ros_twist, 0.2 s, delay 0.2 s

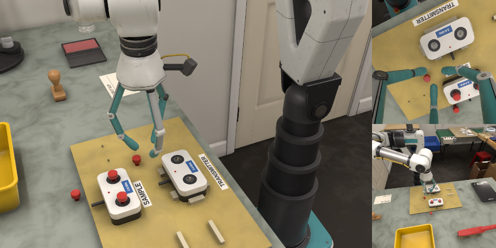R 435 127 80, 0 0 -100, 74 67 0, 32, tips 0 -22 200, 20 12 200, -20 11 200. Camera 541 722 587, -23 -76 -61, -95 30 -1

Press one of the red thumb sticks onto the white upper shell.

twist: {linear: {x: 0.004, y: -0.007, z: -0.002}, angular: {x: -0.04, y: 0.02, z: -0.05}}
gripper: {position: 0.030}
thumb: {thumb_x: 0.000, thumb_y: 0.000, thumb_z: 0.000}
index: {index_x: 0.000, index_y: 0.000, index_z: 0.000}
middle: {middle_x: 0.000, middle_y: 0.000, middle_z: 0.000}
